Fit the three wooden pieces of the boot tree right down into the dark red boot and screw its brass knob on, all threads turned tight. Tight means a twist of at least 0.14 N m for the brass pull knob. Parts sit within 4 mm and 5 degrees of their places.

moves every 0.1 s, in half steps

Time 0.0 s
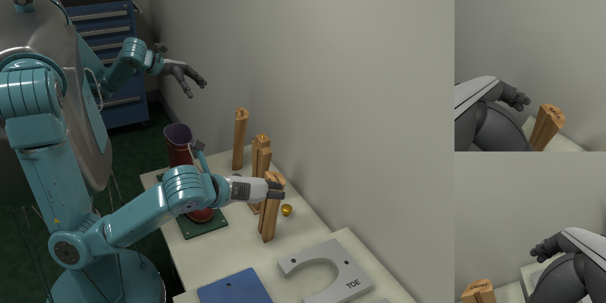C538 R516642398517566573598498479096t515488623i521606624m504606625e424653369 L477640507569565468471485406096t515512623i521394624m504394625e392650535

hold
B499496501
B497487504
B495474508
B493461511
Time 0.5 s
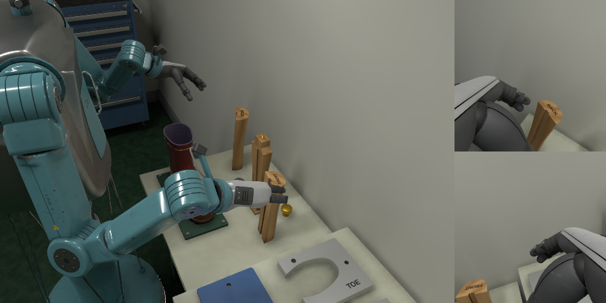C538 R517641393516566573598498481096t515488623i521606624m504606625e426653364 L477640501569565469472484405096t515512623i521394624m504394625e392650529

B491451514
B489444516
B489440517
B489440517
B490443517
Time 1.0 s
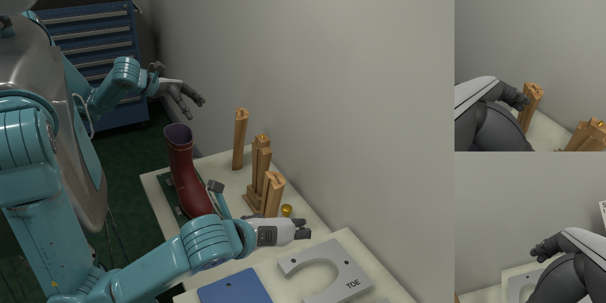C538 R525642369511566574599498487096t515488623i521606624m504606625e435653336 L478640475571565474478485404096t515512623i521394624m504394625e392650499

B490449515
B492457513
B494468510
B496480506
hold
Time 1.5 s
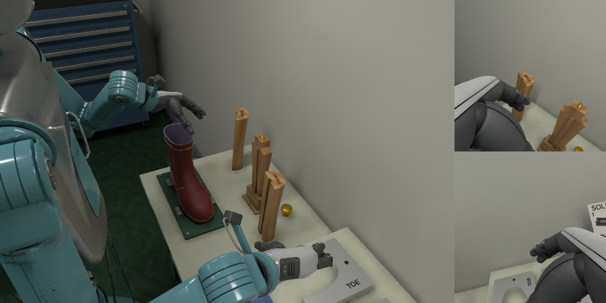C538 R531642356508566575600498491096t515488623i521606624m504606625e443653317 L479640459572565477482485403096t515512623i521394624m504394625e392650478

hold
hold
hold
hold
hold
